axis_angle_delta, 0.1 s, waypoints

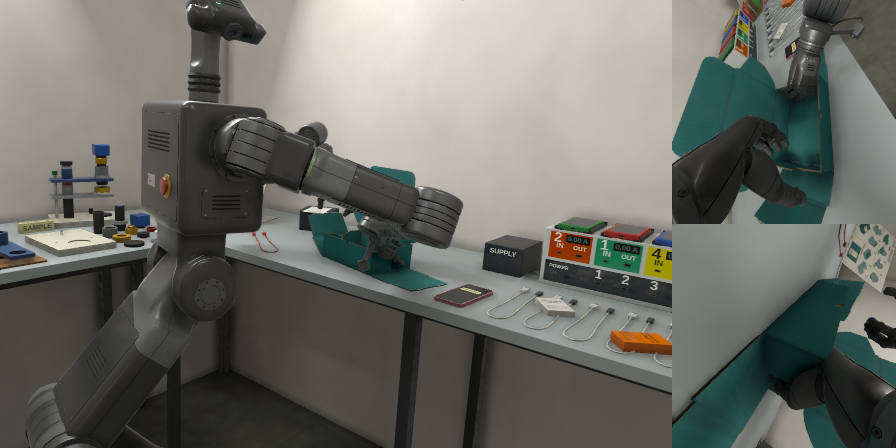R 534 -36 28, 85 -8 -52, -2 98 -18, 0, tips 16 40 123, 20 53 126, 4 51 124, -12 48 120, -27 48 109. L 462 157 143, 7 21 -98, -58 80 13, 65, tips 15 5 124, 21 -74 126, 4 -76 125, -13 -75 122, -28 -76 109. Base. Camera -407 -1064 395, 57 80 -19, 82 -57 5

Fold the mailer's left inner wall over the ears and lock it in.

right position: 0.1 -0.3 -1.0; rotation: -0.09 -0.99 0.05 2.7; gripper: 0.1; thumb: 0.4 3.1 -1.7; index: 0.0 -2.1 -1.0; middle: 0.1 -0.6 -0.3; ring: 0.1 -0.1 0.0; little: 0.0 0.0 0.0
left position: 2.4 6.9 2.0; rotation: -0.24 -0.47 -0.85 13.9; gripper: 4.9; thumb: 0.0 -1.7 0.1; index: 0.0 0.8 -0.2; middle: 0.0 0.4 -0.1; ring: 0.0 0.3 0.0; little: 0.0 0.1 0.0
base: 0.1 0.0 0.0
